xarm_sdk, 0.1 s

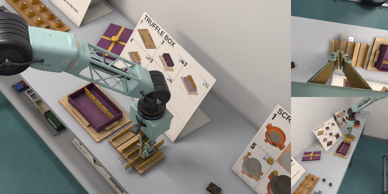R 903 -452 48, 0 0 -100, 0 100 0, 1. Camera 188 -1094 1491, 47 44 -77, 75 -66 8
arm.set_servo_cartesian([902.5, -452.2, 47.6, -179.9, -0.2, 179.9])
arm.set_gripper_position(4)

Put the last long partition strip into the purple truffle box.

arm.set_servo_cartesian([903.0, -450.4, 76.8, -179.9, -0.2, 180.1])
arm.set_gripper_position(0)
